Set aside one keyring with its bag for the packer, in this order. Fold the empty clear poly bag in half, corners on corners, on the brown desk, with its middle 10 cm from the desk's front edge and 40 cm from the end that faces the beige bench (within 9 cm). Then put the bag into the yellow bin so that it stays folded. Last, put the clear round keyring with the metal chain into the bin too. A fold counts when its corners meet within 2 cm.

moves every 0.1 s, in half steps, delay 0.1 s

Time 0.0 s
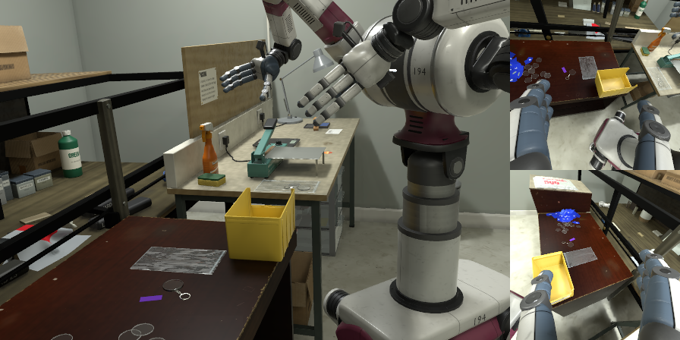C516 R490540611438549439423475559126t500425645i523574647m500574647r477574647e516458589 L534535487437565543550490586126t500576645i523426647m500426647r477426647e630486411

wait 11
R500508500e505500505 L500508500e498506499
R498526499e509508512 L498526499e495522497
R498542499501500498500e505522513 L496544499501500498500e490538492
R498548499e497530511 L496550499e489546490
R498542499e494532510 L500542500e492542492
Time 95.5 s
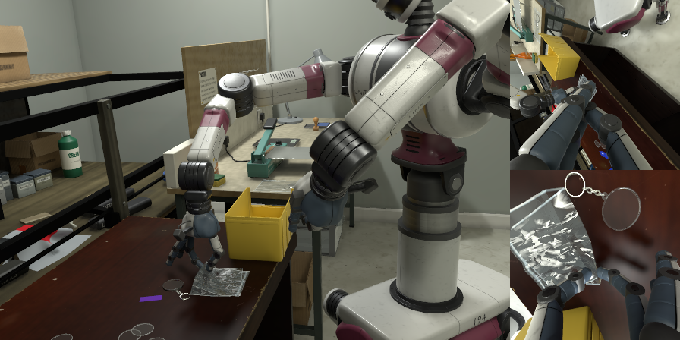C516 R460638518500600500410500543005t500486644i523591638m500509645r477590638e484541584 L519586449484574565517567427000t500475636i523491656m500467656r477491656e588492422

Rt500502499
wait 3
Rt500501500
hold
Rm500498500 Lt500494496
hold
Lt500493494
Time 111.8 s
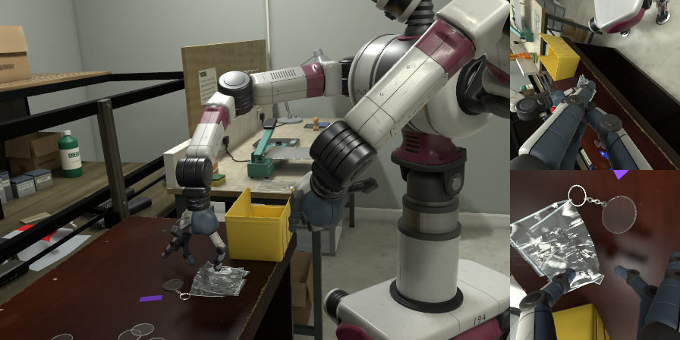C516 R460635516501600500412500547059t500461645i523602629m500537647r477603629e484539582 L519586449484575565517567427000t500475636i523491656m500467656r477491656e588492422

R500520500
R500514500
Lt500493494m500514498
Lt500495496
Lt500493495m500514498
hold
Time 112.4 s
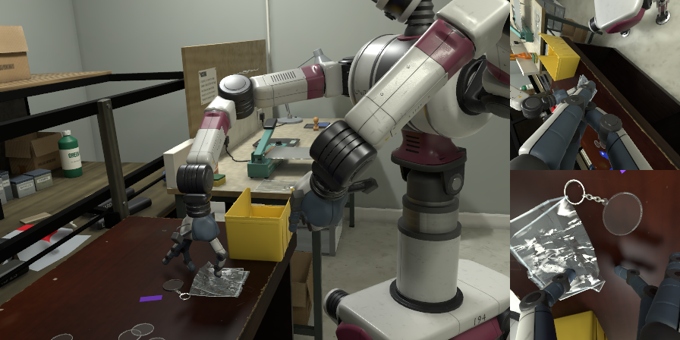C516 R460639516500600500412500547059t500461645i523602629m500537647r477603629e485542581 L519586449484574565517567427000t500475636i523491656m500468656r477491656e588492422

Lm500514499
Lt500494494
Lm500514500
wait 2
Lm500516499
Lm500515498
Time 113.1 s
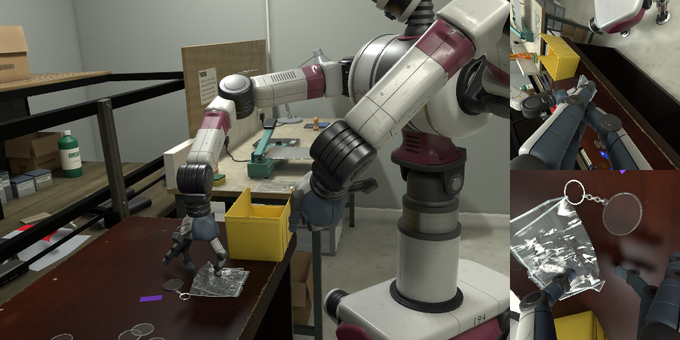C516 R460639516500600500412500547059t500461645i523602629m500537647r477603629e485542581 L519586449484574565517567427000t500475636i523491656m500467656r477491656e588492422

Lm500515498
Lt500493495
hold
Lt500494495
hold
Lt500494494m500514499
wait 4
Lt500494495
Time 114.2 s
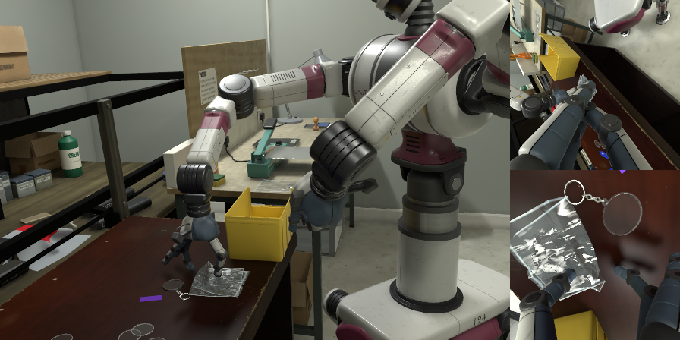C516 R460639516500600500412500547059t500461645i523602629m500537647r477603629e485542581 L519586449484574565517567427000t500475636i523491656m500467656r477491656e588492422

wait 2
Lm500514498
Lt500494495
Lt500495496m500514498
hold
Lm500514499
Lt500495495
hold
Lm500514500
hold
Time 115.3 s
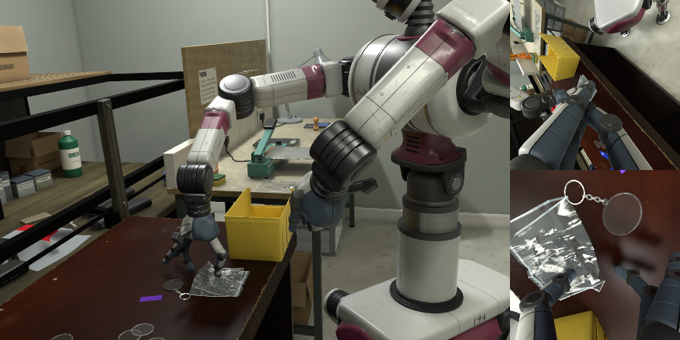C516 R460639516500600500412500547059t500461645i523602629m500537647r477603629e485542581 L519586449484574565517567427000t500475636i523491656m500467656r477491656e588492422

hold
Lm500518498
Lt500492494m500514498
Lm500514498
hold
Lt500493494
Lt500494495
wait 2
Lm500514498
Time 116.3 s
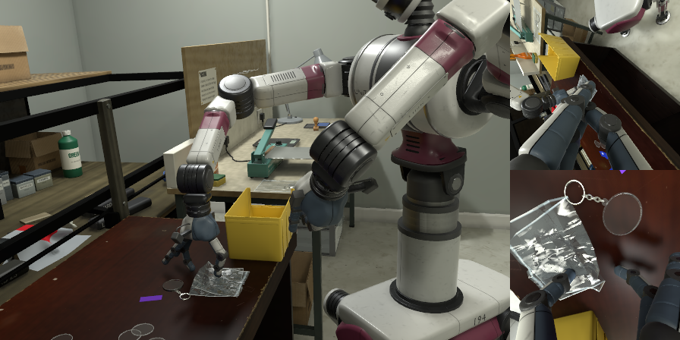C516 R460639516500600500412500547059t500461645i523602629m500537647r477603629e485542581 L519586449484574565517567427000t500475636i523491656m500467656r477491656e588492422

hold
Lm500514499
Lt500494494
hold
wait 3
Lt500494495
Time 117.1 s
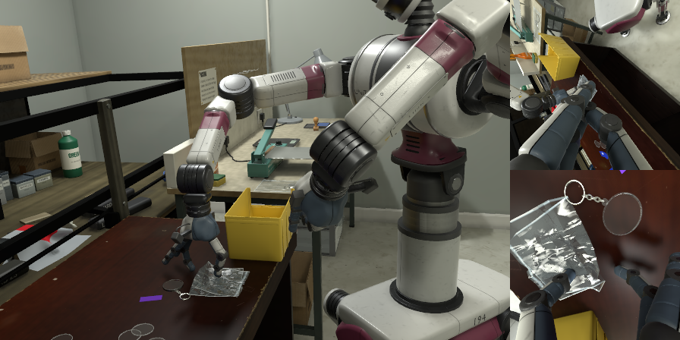C516 R460639516500600500412500547059t500461645i523602629m500537647r477603629e485542581 L519586449484574565517567427000t500475636i523491656m500467656r477491656e588492422

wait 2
Lt500493495m500514498
Lt500494496
Lt500494495
Lm500514499
R500502500 Lt500494494
R500504500 Lm500514500
hold
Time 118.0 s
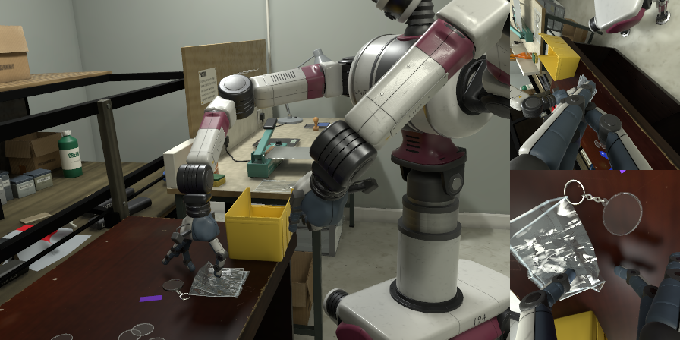C516 R460639516500600500412500547059t500461645i523602629m500537647r477603629e485542581 L519586449484574565517567427000t500474636i523491656m500467656r477491656e588492422

Lm500515499
hold
Lt500493494
Lm500514498
Rt500500499 Lt500495496
Lt500494495
Lt500493495
Rt500502500m500498500 Lt500493494
R498500500m500496500r500499501 Lt500495495m500514499
Rt500503500i500496503m500494499r500496503
Rt500504500i500495504r500495504 Lt500495495m500514500
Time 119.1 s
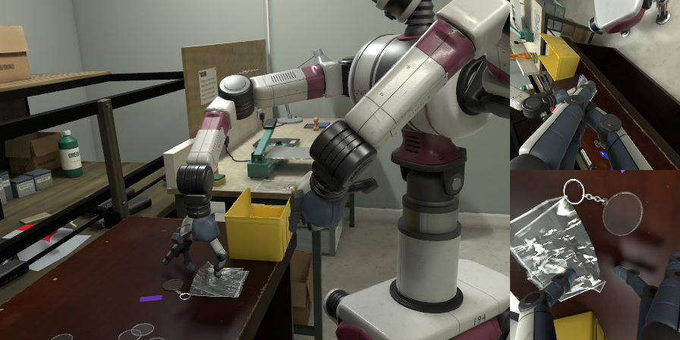C516 R460639516500600500412500547056t500462645i523602629m500536647r477603629e485542581 L519586449484574565517567427000t500474636i523491656m500467656r477491656e588492422

Rt500504500i500494505m500496500r500495504
Ri500504497m500499501r500503498 Lm500514499
R498500500i500503497m500496500r500503498
Rt500500501i500504496m500501500r500504497 Lt500492493
Rt500501500m500501500 Lt500493494
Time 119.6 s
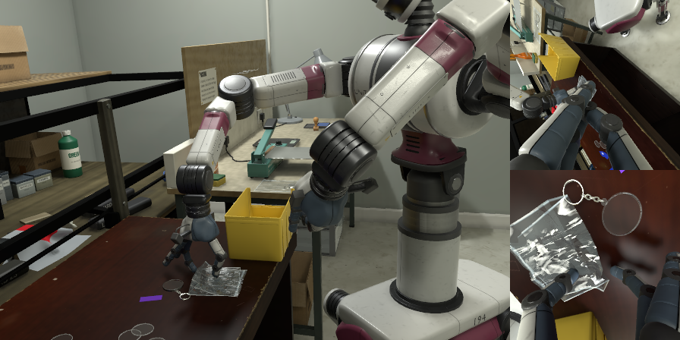C516 R460639516500600500412500547047t500466645i523600631m500530646r477601630e485542581 L519586449484574565517567427000t500476636i523491656m500468656r477491656e588492422

Rm500499500
Rt500502500i500501500 Lt500493495m500514498
R498500500t500503499i500498502m500495499r500497502
Rt500504500i500500501m500499500r500499500 Lt500492494
Ri500498501m500496500r500499501 Lt500494495
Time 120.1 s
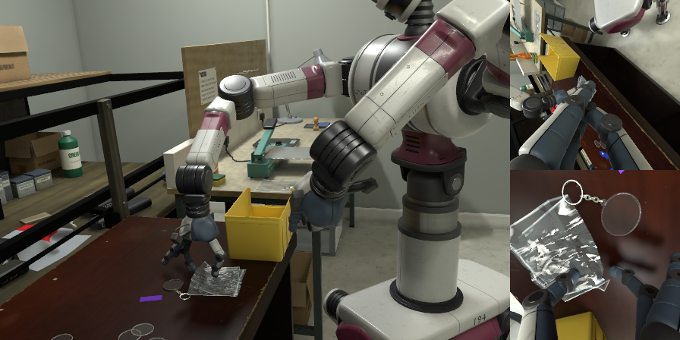C516 R460639516500600500412500547044t500467645i523602629m500528646r477602630e485542581 L519586449484574565517567427000t500475636i523491656m500468656r477491656e588492422

Rt500500501i500501499m500501501r500502498 Lt500495495m500514499
Rt500502500m500497500r500501500
Rt500501500m500500501
R499500502t500502500m500498500r500501499
Rt500504499i500500499m500495499r500499501
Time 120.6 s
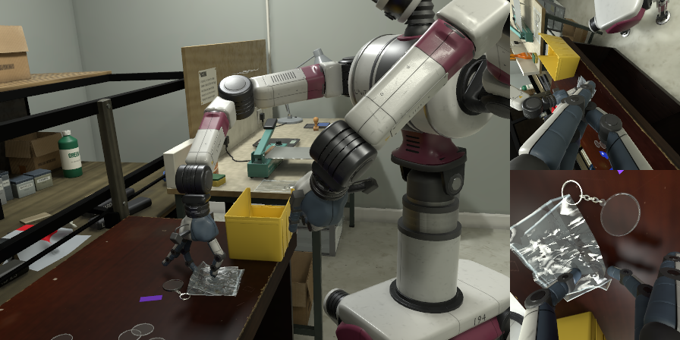C516 R460639516500600500412500547039t500470645i523600632m500526646r477601630e485542581 L519586449484574565517567427000t500475636i523491656m500467656r477491656e588492422

Rt500501500i500503498m500499500r500501499
Rt500503499i500502498m500495499r500499501
Rt500504500i500504496m500499500r500501499
R498500500
Rt500500501m500499500 Lt500494496
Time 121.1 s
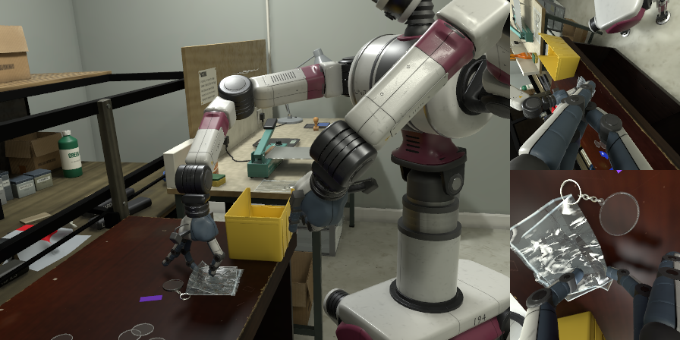C516 R459639517500600500412500547030t500474644i523599633m500522646r477601630e485542581 L519586449484574565517567427000t500475636i523491656m500467656r477491656e588492422

Rt500501500i500502498m500495499r500499501 Lm500514498
Ri500501500r500497502
Rt500502499i500499500r500496503 Lt500494495
R498500500t500503500i500499500m500497500 Lt500495495m500514499
Rt500502500i500496503r500494504
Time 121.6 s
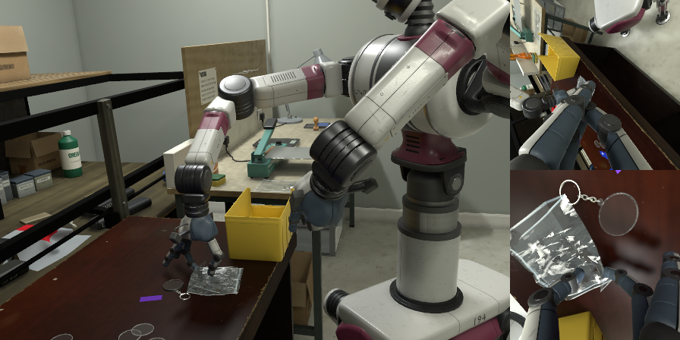C516 R459639517500600500412500547025t500475644i523597634m500518645r477598633e485542581 L519586449484574565517567427000t500474636i523491656m500467655r477491656e588492422

Rt500502500i500495504m500498500r500494504
Rt500502500m500498500 Lt500495495m500514500
Rt500502500m500498500r500497502
Rt500502500m500498500
Rt500502500m500497500 Lm500514499
Rt500502500i500499500
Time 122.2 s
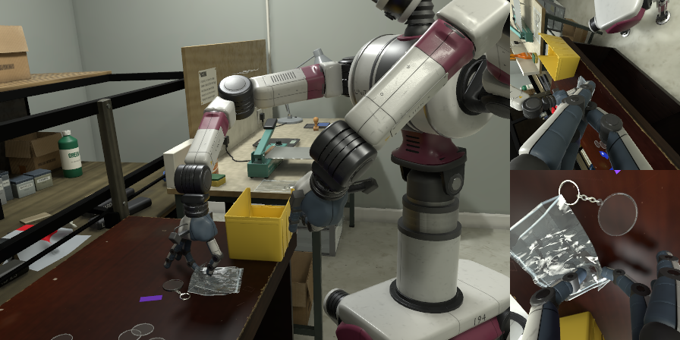C516 R459639517500600500412500547020t500478644i523592638m500515646r477591638e485542581 L519586449484574565517567427000t500476636i523491656m500467657r477491656e588492422

Rt500502500 Lm500517497
Ri500501499r500501500 Lt500493494m500514498
Ri500503498r500502499
Ri500504498r500503498
Ri500504498m500501500r500503498 Lm500513499
Ri500503498r500504497 Lt500494495
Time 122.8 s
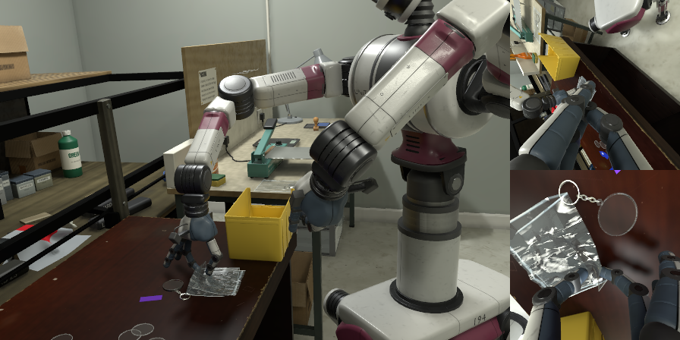C516 R459639517500600500412500547015t500480644i523594636m500513646r477593636e485542581 L519586449484574565517567427000t500476636i523491656m500468656r477491656e588492422

Ri500503498
Ri500504497r500503498
Rm500501501r500503498
Lt500494496
Rt500499501i500504496m500505501r500504496
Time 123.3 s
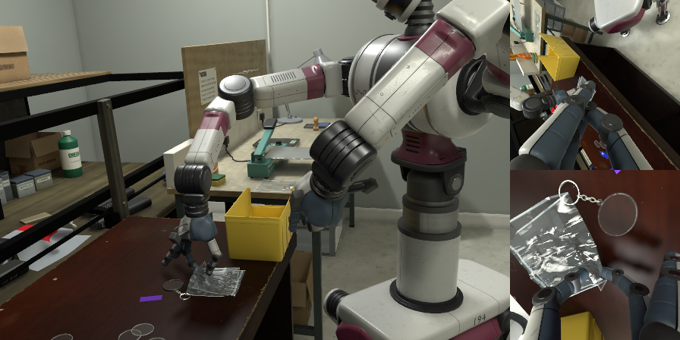C516 R459639517500600500412500547016t500480644i523599632m500515646r477599633e485542581 L519586449484574565517567427000t500476636i523491656m500468656r477491656e588492422

Lm500514498
Rr500504497 Lt500494495
Lt500493494m500514499
hold
hold
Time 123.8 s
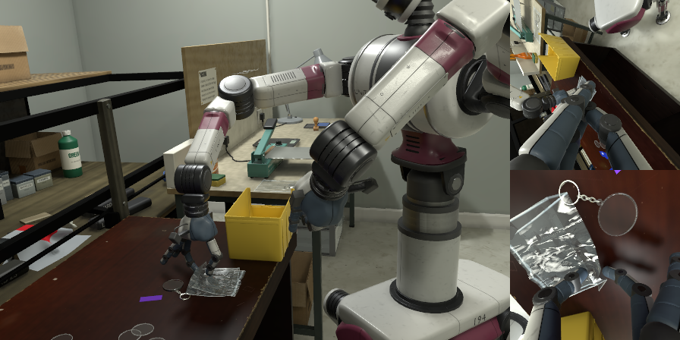C516 R459639517500600500412500547022t500480645i523602629m500519647r477602630e485542581 L519586449484574565517567427000t500475636i523491656m500467656r477491656e588492422

Lm500514499
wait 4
Lm500514498
Rt500499500
Rt500499499
hold
Lm500514499
hold
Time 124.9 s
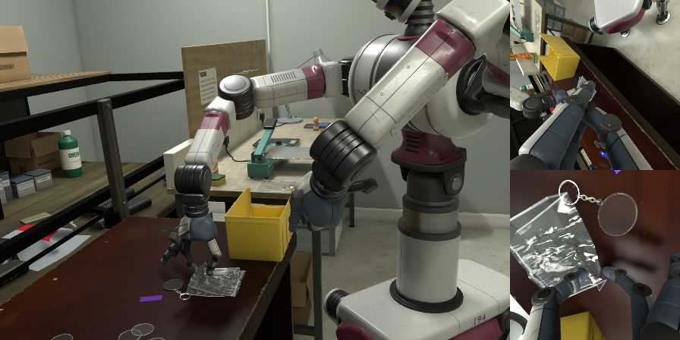C516 R459639517500600500412500547022t500479645i523602629m500519647r477603629e485542581 L519586449484574565517567427000t500475636i523491656m500467656r477491656e588492422

Rt500500501 Lt500494494m500514500
hold
hold
Rt500501500 Lm500515499
Lm500518497
Lt500492494m500514498
Lt500494495m500514498
Lt500492493m500513499
Lt500493494
Lt500494495
Lt500495495
Lt500495496
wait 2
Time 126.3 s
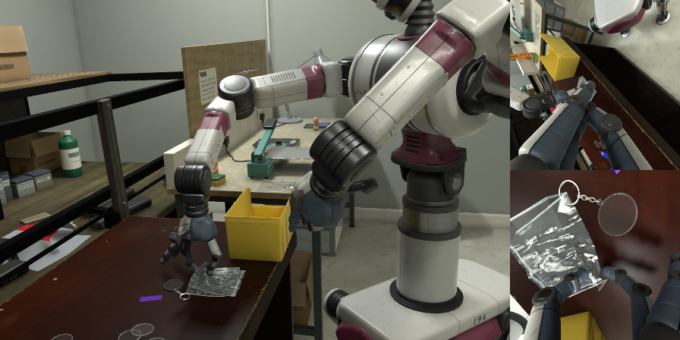C516 R459639517500600500412500547022t500479645i523602629m500519647r477603629e485542581 L519586449484574565517567427000t500475636i523491656m500467656r477491656e588492422

Lt500492494
Lt500491492
Lt500493495
Lt500494495
Lm500514498
hold
hold
Lm500514499
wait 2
Lt500494494
Lm500514500
hold
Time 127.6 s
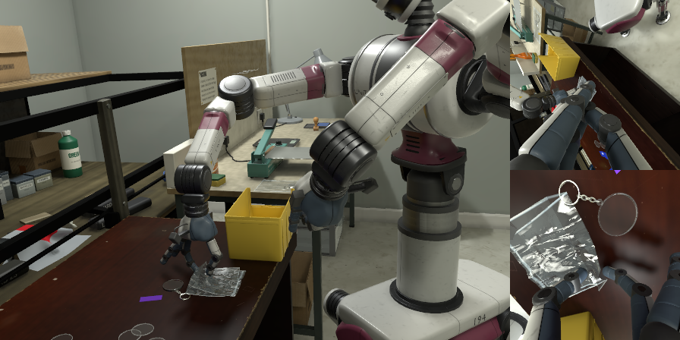C516 R459639517500600500412500547022t500479645i523602629m500519647r477603629e485542581 L519586449484574565517567427000t500474636i523491656m500467656r477491656e588492422

hold
R502498500501500504500t500498500m500502500 Lm500515499
R503494497501500506500t500493500m500507500 Lm500515498
R507496496m500507500 Lm500518497
R507500496 Lt500493494m500514498
R506502499502500500500 Lt500495496
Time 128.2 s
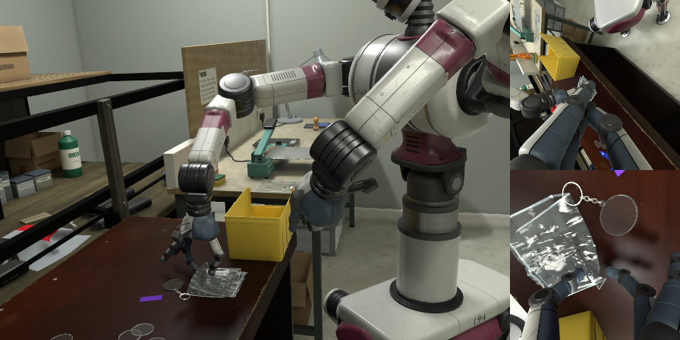C516 R460638516498600501412498547033t500474645i523602629m500525647r477603629e485541581 L519586449484574565517567427000t500475636i523491656m500468656r477491656e588492422

R502504500 Lt500494495
R500504500 Lt500493494m500514499
R500506500 Lt500494494
Lt500493493m500514500
Rt500501500m500498500 Lt500495495
R498504500t500504499i500498502m500493498r500497502 Lm500514499
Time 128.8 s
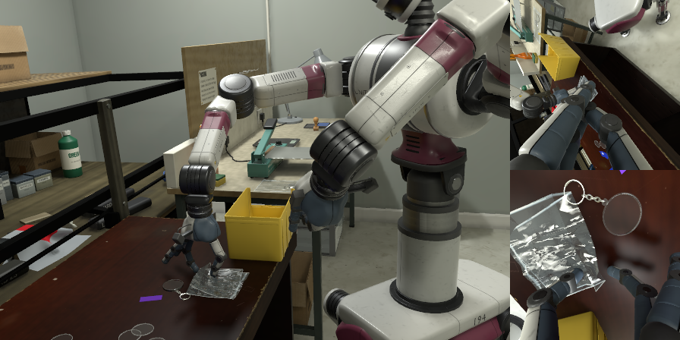C516 R460639516498600501412498547036t500473645i523602629m500526647r477603629e485542580 L519586449484574565517567427000t500475636i523491656m500467656r477491656e588492422

R497502503t500503500i500501500m500496500r500499500 Lm500517498
R495502503i500499501m500496499r500499501 Lt500493495m500514498
R495502503t500502501i500500499m500499501r500502499 Lt500492494m500514498
R495502503t500501500i500499500m500497500r500501500 Lm500513498
R495502503t500504499i500499500m500494498r500495504 Lt500494496
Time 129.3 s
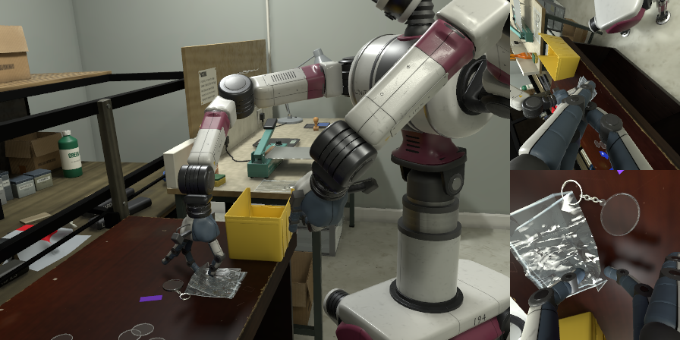C516 R460639516498600501412498547028t500476645i523600631m500521646r477602629e485542581 L519586449484574565517567427000t500475636i523491656m500468656r477491656e588492422

R495502503t500501500i500504497m500499500r500499500
R495502503t500503499i500504497m500496499r500499501 Lt500495496m500514499
Rt500502501i500506495m500499501r500503497 Lt500495495
R497502503t500503501m500498501
Rt500503501
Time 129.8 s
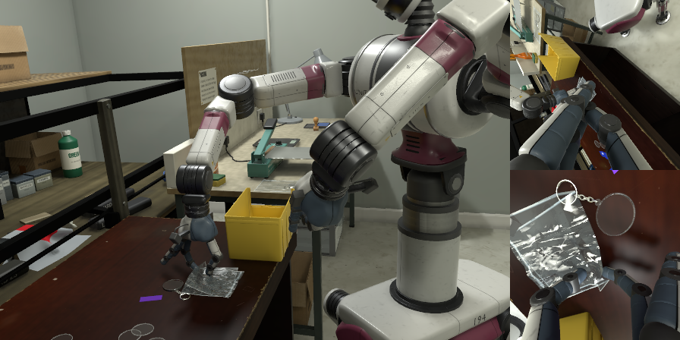C516 R459639517498600501412498547020t500479644i523601631m500517646r477602630e485542581 L519586449484574565517567427000t500475636i523491656m500467656r477491656e588492422

Rt500501500m500498500
Rt500504499i500498502m500492498r500502499
Rt500505498i500494505m500491497r500499501
Ri500492506r500496503
Rt500505499i500493505r500494504
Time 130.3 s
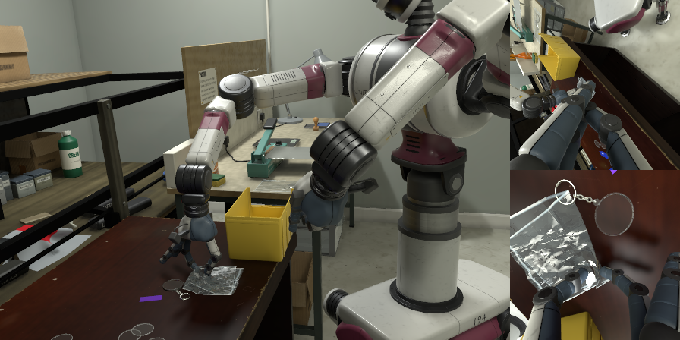C516 R458639517498600501412498547015t500481644i523600631m500514646r477599632e485542581 L519586449484574565517567427000t500475636i523491656m500467656r477491656e588492422

Ri500494505r500495504
Rt500503500i500493504m500497499r500494504
Rt500502500i500495504 Lt500495496
Rt500501500i500499501m500499500r500499500 Lm500514498
Rr500501499
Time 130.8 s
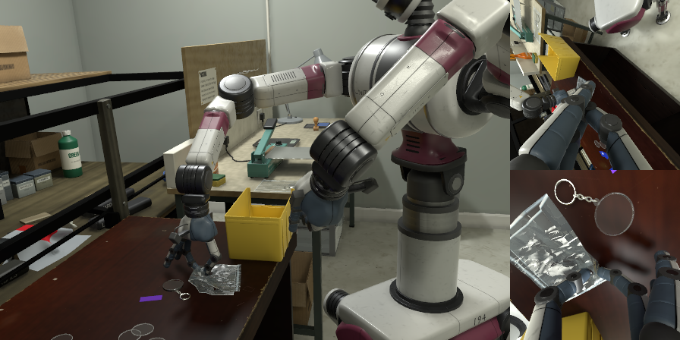C516 R458639517498600501412498547010t500484644i523589639m500511645r477590639e485542581 L519586449484574565517567427000t500475636i523491656m500467656r477491656e588492422

Rt500500501i500506496m500500501r500503498
Ri500507495r500504498 Lm500513499
Ri500507495r500504497 Lt500495495
Ri500505496r500504497
Ri500503497r500504497 Lm500514500
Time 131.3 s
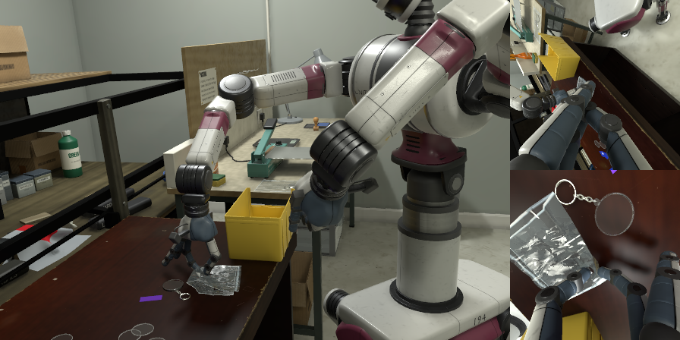C516 R458639517498600501412498547010t500484645i523596635m500512646r477594636e485542581 L519586449484574565517567427000t500475636i523491656m500467656r477491656e588492422

Ri500503497
Rr500502498
Rr500503498 Lt500494495
Ri500505496 Lt500492493m500517497
Lt500492494m500514498
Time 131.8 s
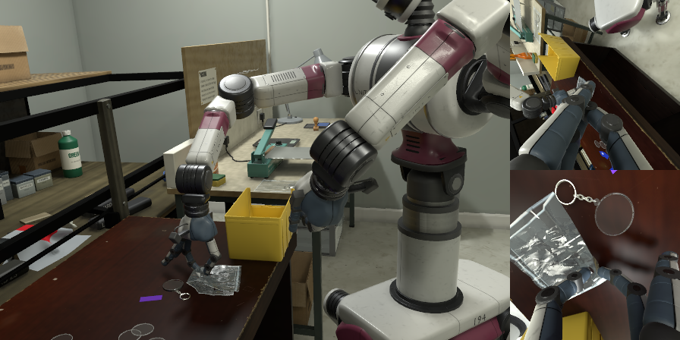C516 R458639517498600501412498547010t500484645i523596635m500512646r477597634e485542581 L519586449484574565517567427000t500476636i523491656m500468657r477491656e588492422

Lt500493495
hold
Lt500493494
Lt500495495
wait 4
Lt500494496
hold
hold
Lt500494495
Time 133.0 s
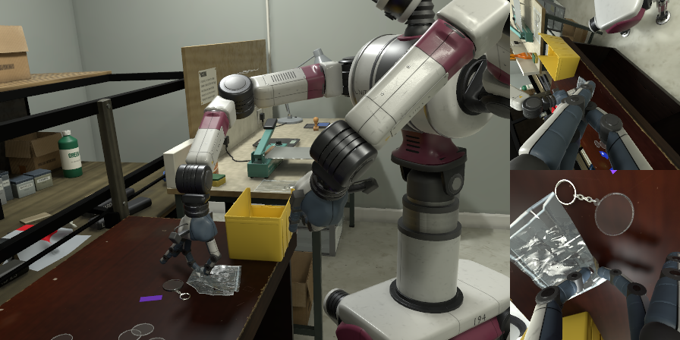C516 R458639517498600501412498547010t500484645i523601631m500512646r477599633e485542581 L519586449484574565517567427000t500475636i523491656m500468656r477491656e588492422

Lt500493494
Lm500513499
Lt500493493m500514500
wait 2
Lm500515499
Lm500517498
Lm500515498
Lt500494495m500517497
Lm500517497
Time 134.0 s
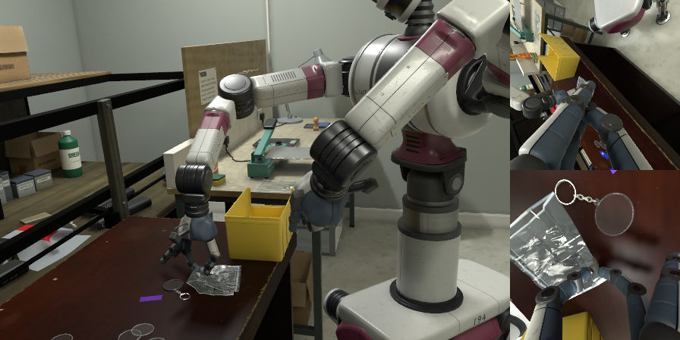C516 R458639517498600501412498547010t500484645i523601631m500512646r477599633e485542581 L519586449484574565517567427000t500475636i523491656m500468656r477491656e588492422

Lt500493494m500513499
Lt500492494m500513499
Lt500494495
Lt500494495
hold
Lt500493494
Lt500495496
hold
hold
Lm500514498
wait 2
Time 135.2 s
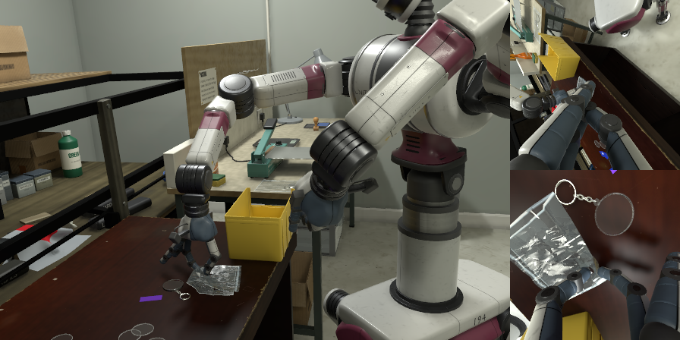C516 R458639517498600501412498547010t500484645i523601631m500511646r477599633e485542581 L519586449484574565517567427000t500475636i523491656m500468656r477491656e588492422

R498500500 Lm500514499
R498496500t500502499m500498499
R496496501t500503499i500499501m500496499r500501499 Lt500495495
R496498501i500497502r500499500 Lm500514500
R496500501i500497503r500499501
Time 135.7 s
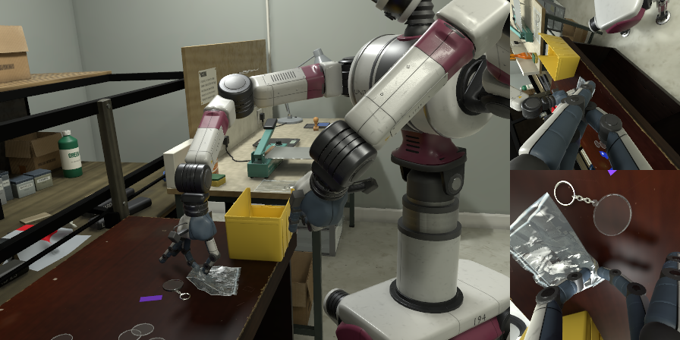C516 R458638518498600501412498547008t500484645i523600631m500510646r477598633e485541581 L519586449484574565517567427000t500475636i523491656m500467656r477491656e588492422

R497500503t500503499i500497502m500497499r500499500
Ri500496503r500501499 Lm500514499
R498500500i500496503 Lm500514498
Ri500495503r500496503 Lt500493494m500516497
Rr500496503 Lt500492494m500517497
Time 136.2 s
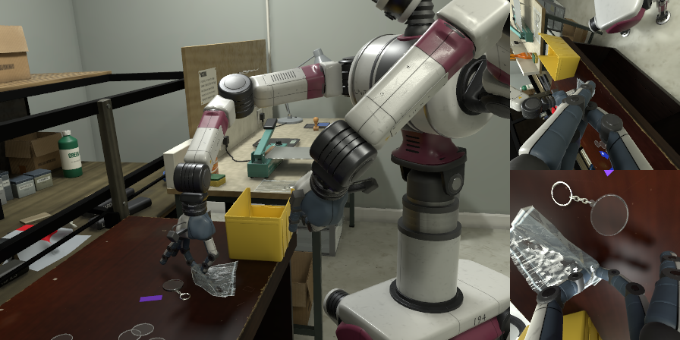C516 R457638518498600501412498547005t500486644i523594636m500509645r477596634e485541581 L519586449484574565517567427000t500476636i523491656m500468656r477491656e588492422

Ri500497502 Lt500493495m500513499
Rr500498501 Lt500493494
hold
Rr500499501 Lt500493493
Lt500495495m500514499
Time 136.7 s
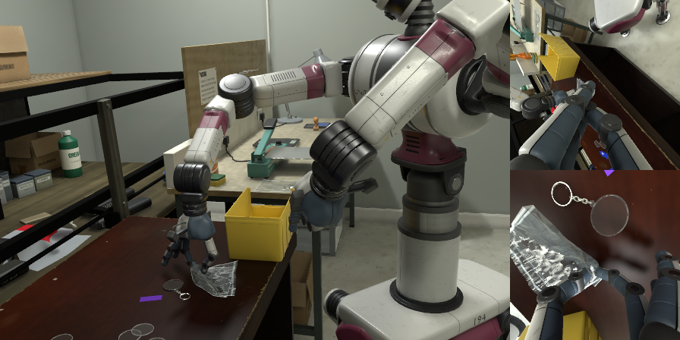C516 R457638518498600501412497547004t500486644i523591638m500508645r477591638e485542581 L519586449484574565517567427000t500475636i523491656m500467656r477491656e588492422

hold
Rr500500499
Rr500502499 Lt500492494
Rr500500499
Lt500494496m500514498
Rr500502498 Lt500494495m500514498
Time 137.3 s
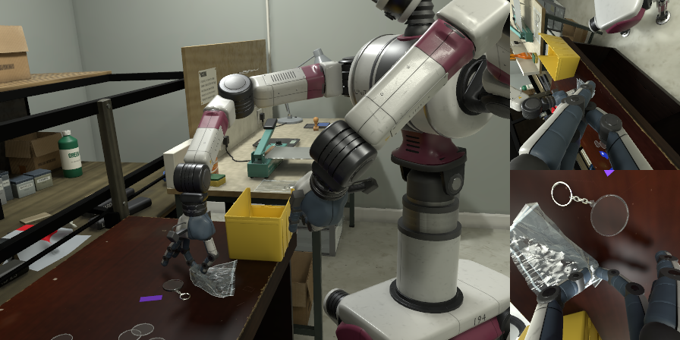C516 R457638518498600501412497547004t500486644i523591638m500508645r477592638e485542581 L519586449484574565517567427000t500475636i523491656m500467656r477491656e588492422

Lt500493494
Rt500501500i500501499m500499500 Lt500495496
R500498500t500498500i500506496m500504500 Lt500495495m500514499
R500494500t500495501i500510492m500509501r500512490
R500492500t500494501i500510492m500510501
R500488500
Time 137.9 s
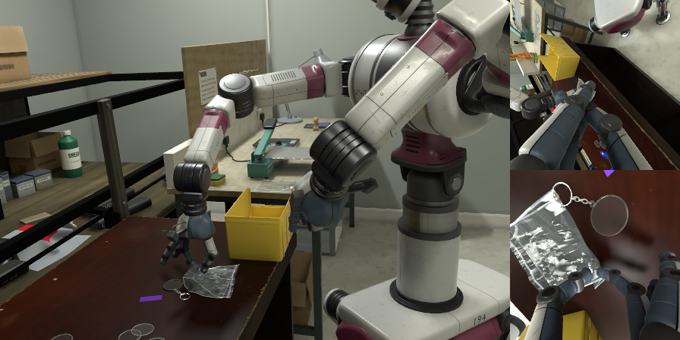C516 R457638518498600501412497547009t500485644i523596635m500511645r477593637e485541581 L519586449484574565517567427000t500475636i523491656m500467656r477491656e588492422

R500478500i500504497r500506495
R503466497t500498500r500505496
R506460490
R510454481 Lt500494496
R515444471
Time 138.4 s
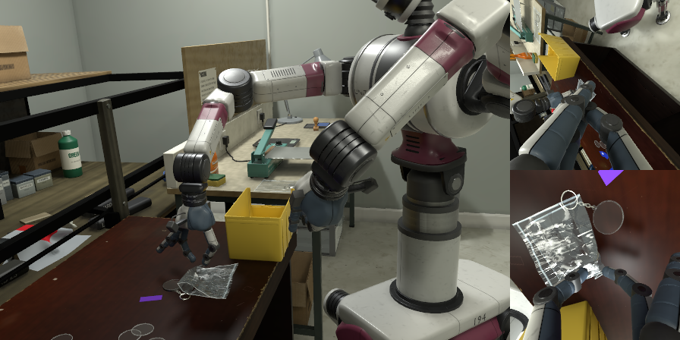C516 R458631517498600501412497547020t500480645i523603629m500518646r477601631e484537583 L519586449484574565517567427000t500475636i523491656m500468656r477491656e588492422

R517444469 Lt500492494
R515452471 Lt500491491
R510470481 Lt500494494m500514499
hold
hold
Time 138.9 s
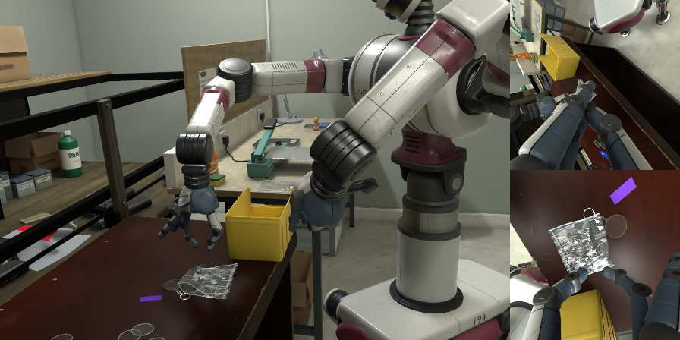C516 R461619510498600501412497547021t500480645i523603629m500519646r477601630e485530580 L519586449484574565517567427000t500474636i523491656m500467656r477491656e588492422

hold
Lt500493494
Lt500495496
Lt500493495
Lm500514498
Lt500494495
Lt500494495
Lt500494495m500514499
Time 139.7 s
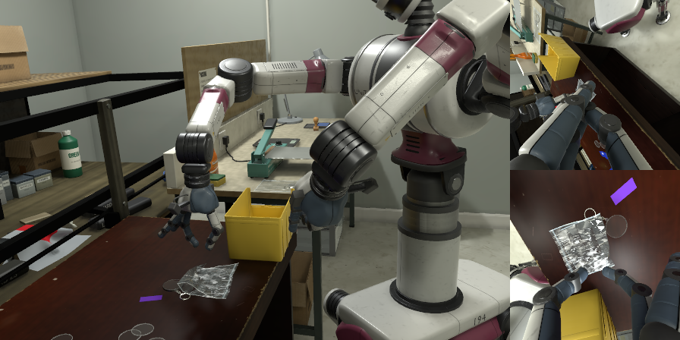C516 R461619510498600501412497547021t500480645i523603629m500519646r477601630e485530580 L519586449484574565517567427000t500474636i523491656m500467656r477491656e588492422

Lt500494494
Lm500514500
hold
Lm500515499
Lt500494495
hold
Lm500514498
hold
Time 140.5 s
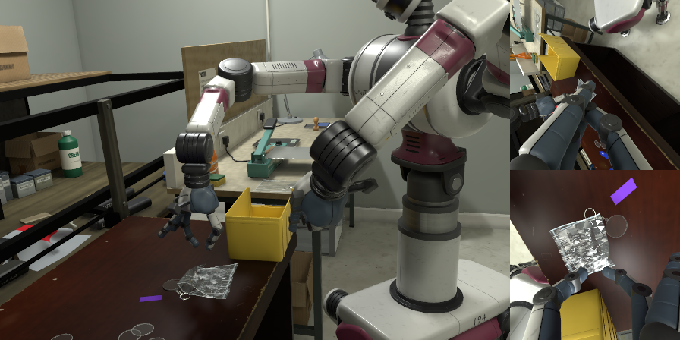C516 R461619510498600501412497547021t500480645i523603629m500519646r477601630e485530580 L519586449484574565517567427000t500475636i523491656m500467656r477491656e588492422

Lt500492494
Lt500495496
Lm500514499
Lt500495495
hold
Lm500514500
hold
Lm500514499
Lm500517497
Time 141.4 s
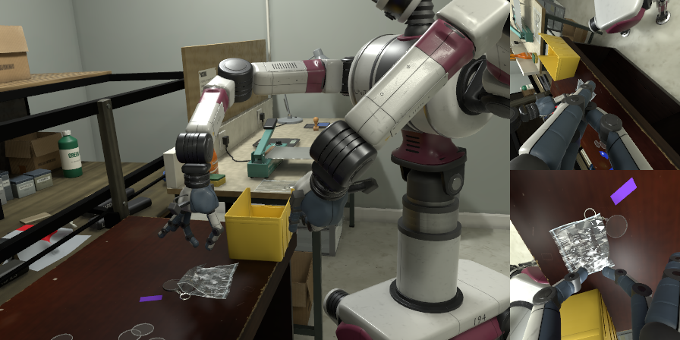C516 R461619510498600501412497547021t500480645i523603629m500519646r477601630e485530580 L519586449484574565517567427000t500475636i523491656m500467656r477491656e588492422

Lt500494495m500514498
hold
R496504501500496500500t500493500m500507500 Lm500513499
R489512505500490500500t500485500m500514500
R481524507500484498500m500513500 Lt500494495
R476532510500478498500 Lt500494494m500514500
R472536511498476499500
